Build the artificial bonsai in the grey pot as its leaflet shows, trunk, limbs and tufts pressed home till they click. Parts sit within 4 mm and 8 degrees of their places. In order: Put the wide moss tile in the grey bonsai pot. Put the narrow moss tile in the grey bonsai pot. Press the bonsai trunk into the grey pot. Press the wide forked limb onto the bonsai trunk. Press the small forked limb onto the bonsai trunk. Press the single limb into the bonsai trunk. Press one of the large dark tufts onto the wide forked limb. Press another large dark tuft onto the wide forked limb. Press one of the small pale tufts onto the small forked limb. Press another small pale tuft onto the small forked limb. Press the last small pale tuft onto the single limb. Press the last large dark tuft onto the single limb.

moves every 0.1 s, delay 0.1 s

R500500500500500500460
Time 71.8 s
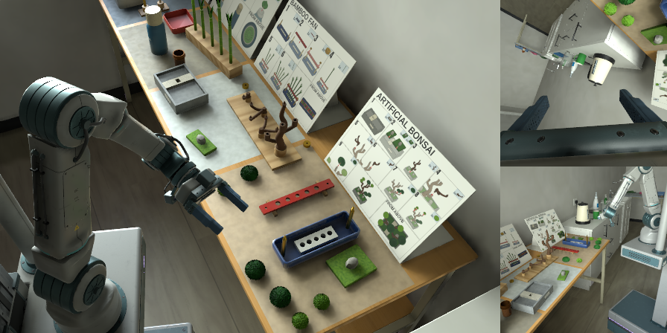C551 R491731394574530440546543578110e422640388

R502502500502502500460
R505505500506504500460
R510508500511507501471
R513511499514510501500
R516513500518512501500
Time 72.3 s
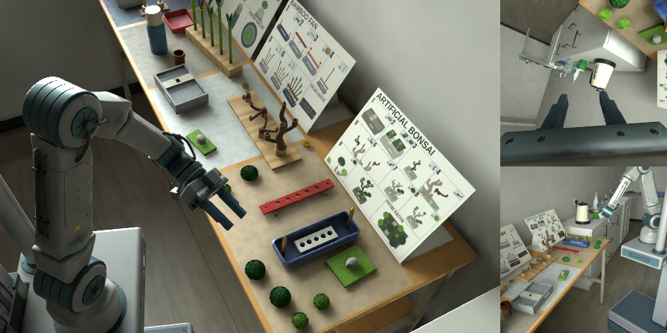C551 R494733394569537438551535578048e423640388

R518516501521514501500
R520518501523515501500
R521519501523516500500
R522519502524516500500
R522519503524516500500
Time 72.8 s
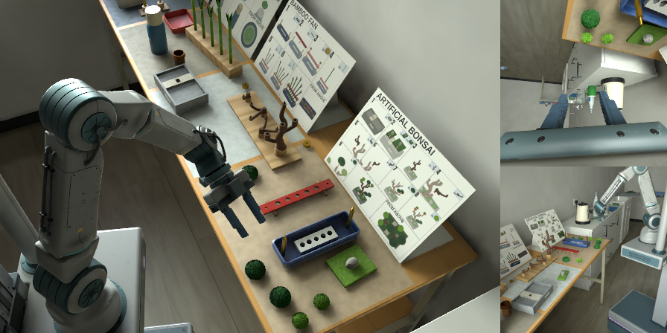C551 R504742395552561440572507569048e429641388

R522519503524517500500
R523519503523517499500
R524519503523517498500
R524519503523517498500
R525519504523517497500
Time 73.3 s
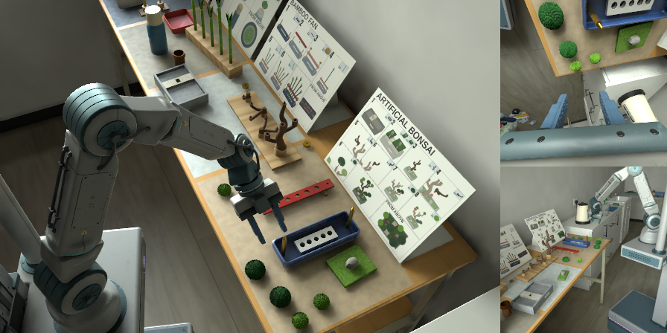C551 R516753396538582457589481541048e438644387

R526520505522517497500
R527520505522518496500
R528520505522518496500
R528520504522518496500
R528520504522518495500
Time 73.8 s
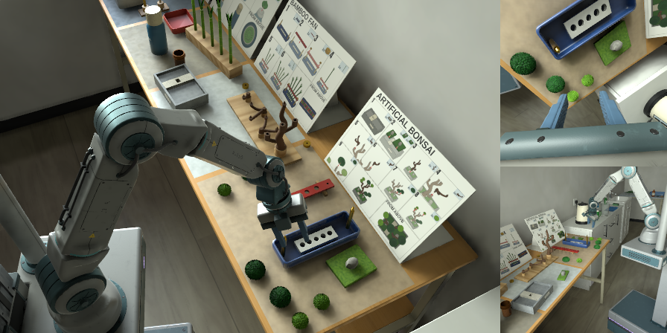C551 R530763398534592480594466500048e449648386

R529521504522519495500
R529520504521519495500
R530520504521519496500
R529521505522518496500
R529521504522518496500
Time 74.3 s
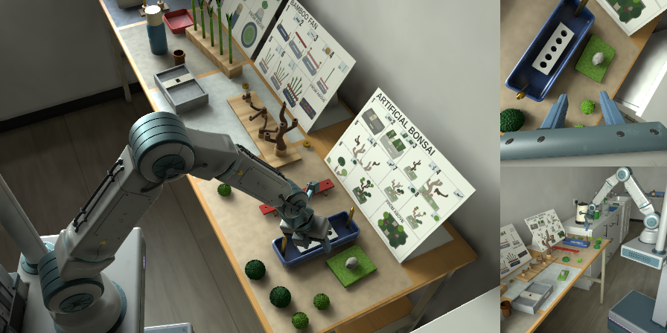C551 R545774400539592503583467455048e462655382

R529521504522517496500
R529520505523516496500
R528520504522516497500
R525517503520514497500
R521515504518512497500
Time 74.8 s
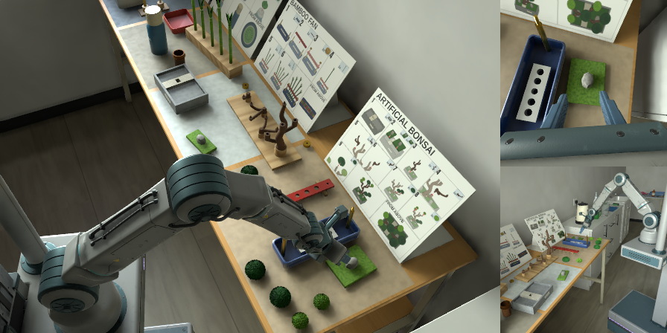C551 R560784402549584524562486423048e478666368

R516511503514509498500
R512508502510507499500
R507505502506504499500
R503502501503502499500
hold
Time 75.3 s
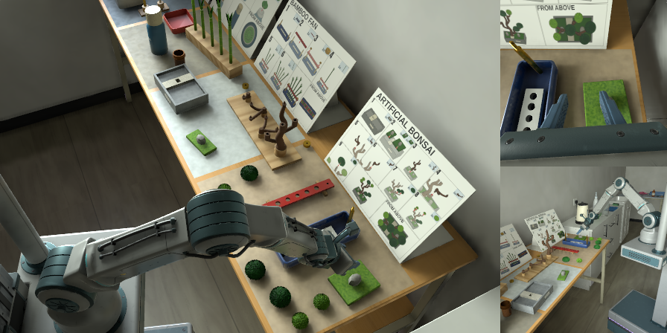C551 R567789403556577532550500413048e486675357

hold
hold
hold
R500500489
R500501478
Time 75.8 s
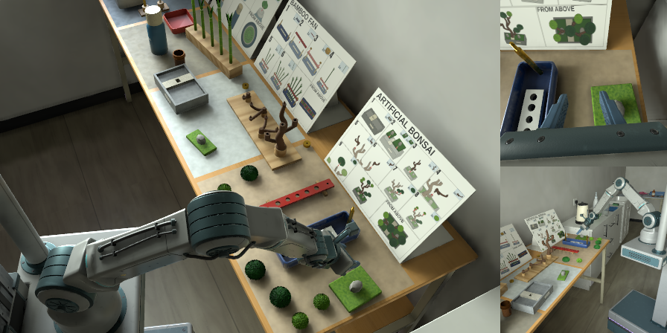C551 R567788403556576532550500413048e486675357

R500501467500499501500
R500501465
R500500468
R500500476
R500500487
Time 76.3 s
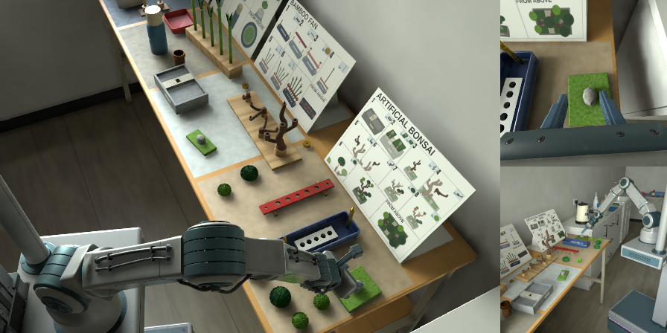C551 R567789387555577532551500414048e485676343

hold
hold
hold
R504508503
R508517505501500500500
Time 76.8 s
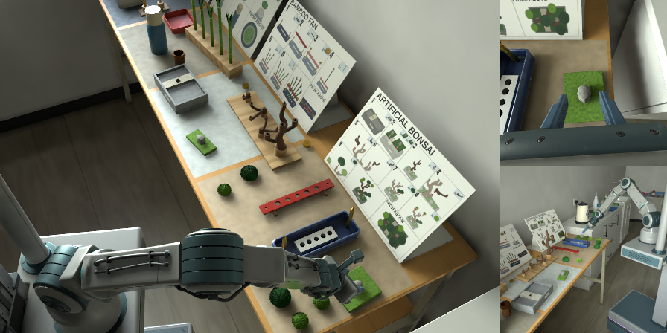C551 R567789385555577533551500414048e485676339

R509524507
R509523506
R507519505
R505514503
R502507501
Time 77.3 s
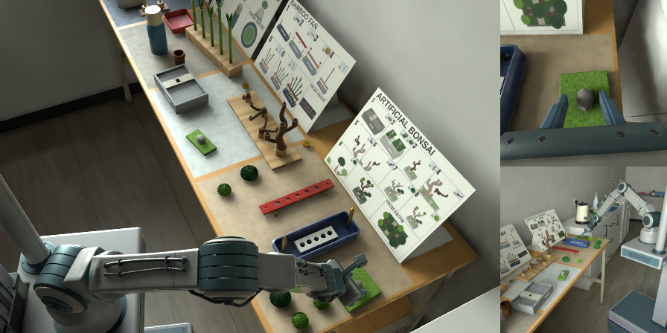C551 R572800388555577533551501414048e491686341

R501502500
hold
R500500500500500500460
R500500500500500500460
R500500500500500500460
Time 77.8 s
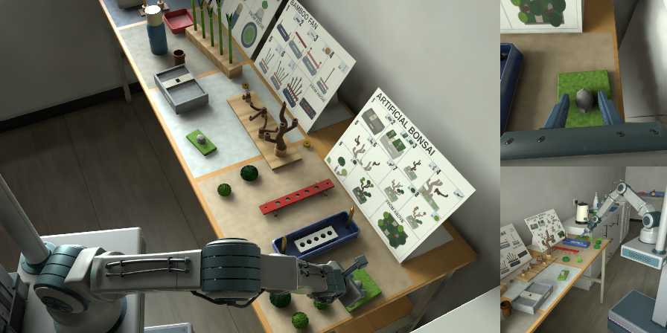C551 R572801388555577533551501414029e492687342

R500500500500500500490
R500499500500500500490
R500492500500500500490
R500484500
R500478500
R500477500
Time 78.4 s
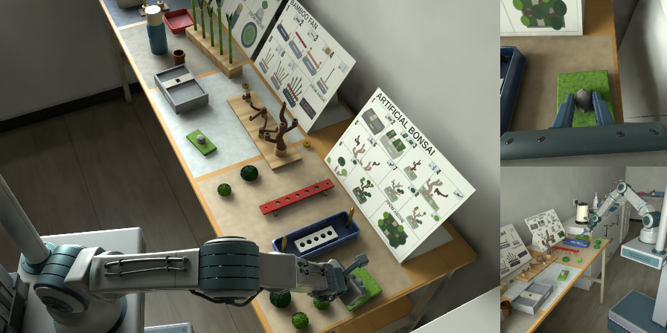C551 R572798388555577533551501414027e491685342

R500484500
hold
hold
hold
R499493497500503500500
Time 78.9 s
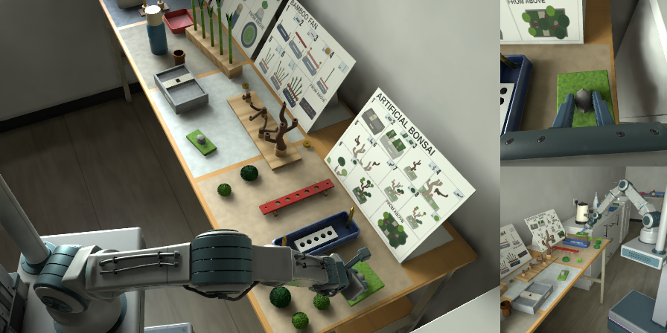C551 R572792388555577533551501414027e488681342

R497487493500507500500
R495480490499511501500
R494477488499514502500
R493472487499516502500
R492469485499518502500
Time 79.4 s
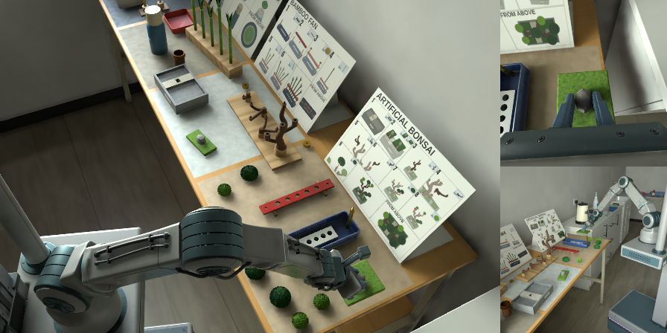C551 R570785384558578525538501408027e483672349

R491467484499518502500
R490467483499519502500
R490466482500519501500
R490466482500519501500
R489467481499518501500
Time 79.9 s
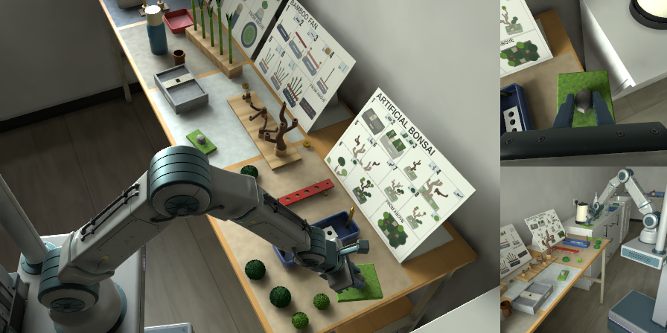C551 R565769376560580505507501400027e470657368

R488469481499516501500
R488472481499513500500
R490478482500510499500
R494488489500506499500
R497496495
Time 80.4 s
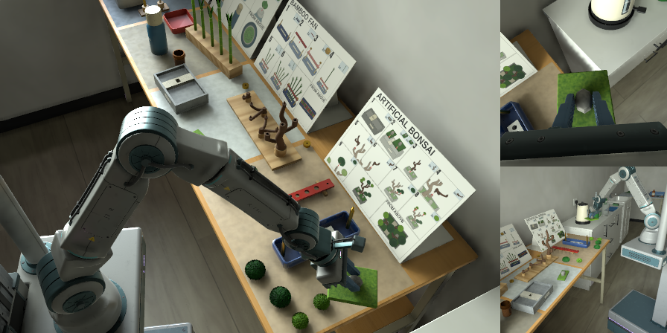C551 R559754367559580489481501402027e457651382

hold
hold
hold
B497500505
B491500514
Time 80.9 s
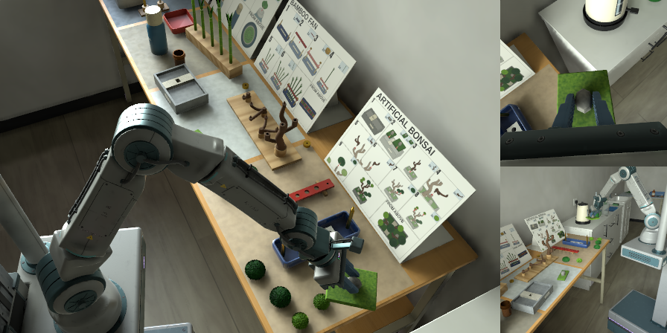C551 R559753365559580488479501402027e456651383

B483500525
R499499502 B476499536
B469499545
B464498554
R498499500 B458498560
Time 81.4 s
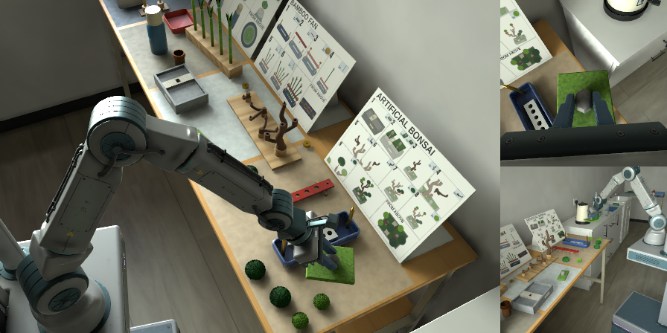C551 R546753383560580495490501400027e444651387

B454497568
R499499500 B450497573
B446496579
B443496581
R499499500 B442495584
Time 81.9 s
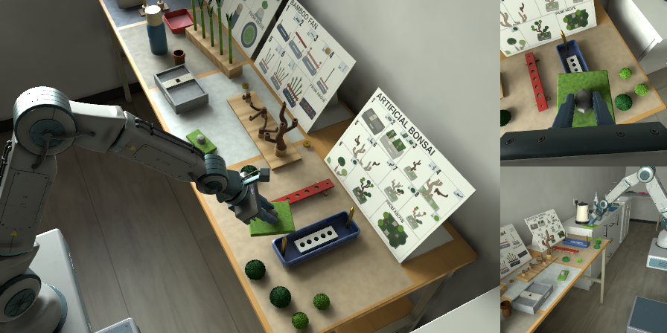C551 R510753415559580510516501401027e411651394

B442495585
B442495585
B443495581
B445495578
B448496574
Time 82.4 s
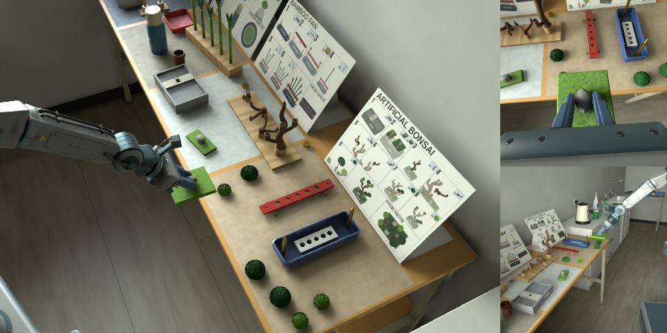C551 R457753440554580528545501411027e370651390

B451496568
B455497563
B460497556
R501500500 B467498547
B473498538
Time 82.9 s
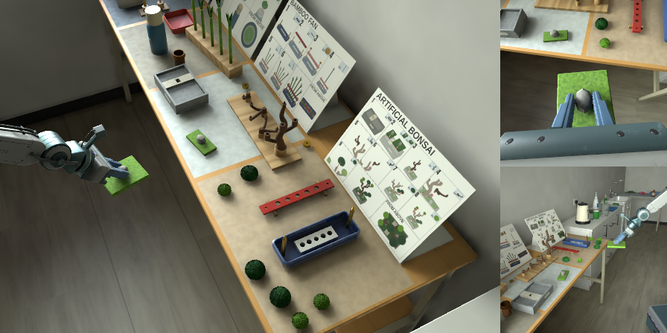C551 R413753447546580540565501424027e339651377

R502500500 B479499528
B486499519
R502500499 B493499510
B501499504
B509499503
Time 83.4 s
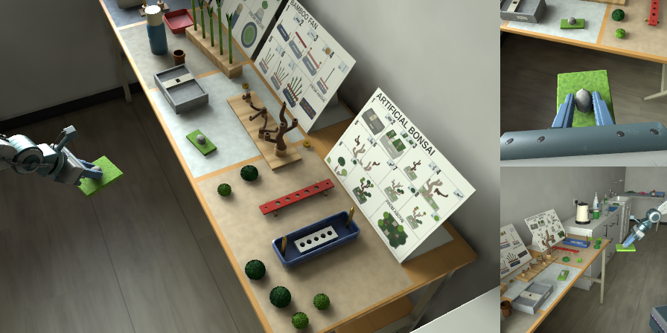C551 R399753446543580543570501429027e328651370

B517499505
B525499508
B532500510
B539500512
B546500513
